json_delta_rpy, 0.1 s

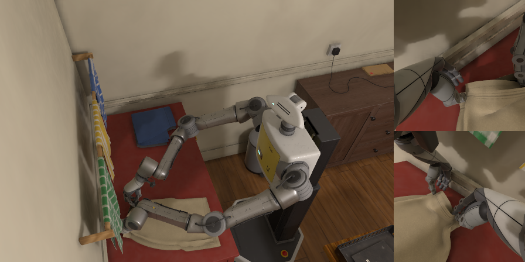R 789 -31 883, -5 15 -99, 99 13 -3, 0, tips 20 55 130, 31 60 136, 7 61 136, -12 54 132. L 870 87 846, -6 -18 -98, -99 14 4, 29, tips 15 -28 134, 25 -74 135, 7 -73 135, -12 -74 132. Base. Camera 672 841 2328, -15 -66 -74, -97 22 0

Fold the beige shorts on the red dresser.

{"right": {"position": {"x": 0.1, "y": -0.4, "z": -0.1}}, "left": {"position": {"x": 1.2, "y": -0.5, "z": -1.6}, "grip": 0.41, "thumb": {"thumb_x": -0.6, "thumb_y": 3.8, "thumb_z": 0.0}, "index": {"index_x": 0.0, "index_y": -3.1, "index_z": 0.0}, "middle": {"middle_x": 0.0, "middle_y": -3.6, "middle_z": 0.0}, "ring": {"ring_x": 0.0, "ring_y": -3.1, "ring_z": 0.0}}}
